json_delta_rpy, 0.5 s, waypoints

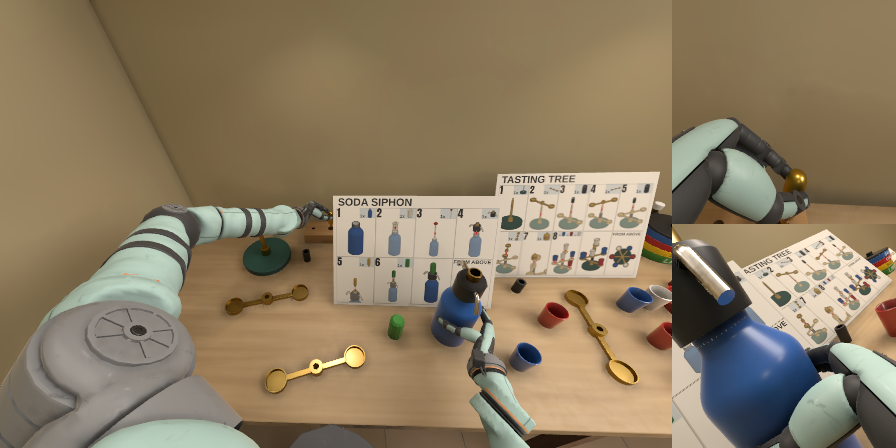R 498 16 91, 44 87 -24, 89 -45 -1, 76, tips 15 -4 104, 19 84 104, 5 85 105. L 620 458 101, 62 -54 -57, -66 -75 0, 5, tips 13 -26 104, 13 -51 105, 5 -38 53. Base. Head 34 38. Camera 96 50 646, 61 44 -66, 56 -83 -4

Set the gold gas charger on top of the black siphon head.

{"right": {"position": {"x": -0.2, "y": 0.5, "z": -0.6}, "rotation": {"roll": -0.2, "pitch": -0.3, "yaw": 0.0}, "grip": 0.76, "thumb": {"thumb_x": -1.5, "thumb_y": 49.3, "thumb_z": -7.1}, "index": {"index_x": -0.9, "index_y": -28.3, "index_z": 0.4}, "middle": {"middle_x": -0.3, "middle_y": -24.5, "middle_z": -2.3}}, "left": {"position": {"x": 9.8, "y": -53.5, "z": 110.2}, "rotation": {"roll": 0.0, "pitch": 0.1, "yaw": -18.5}, "grip": 0.00, "thumb": {"thumb_x": 1.0, "thumb_y": -12.2, "thumb_z": -3.4}, "index": {"index_x": 1.8, "index_y": 11.7, "index_z": -4.3}, "middle": {"middle_x": 0.0, "middle_y": -0.1, "middle_z": -0.2}}}
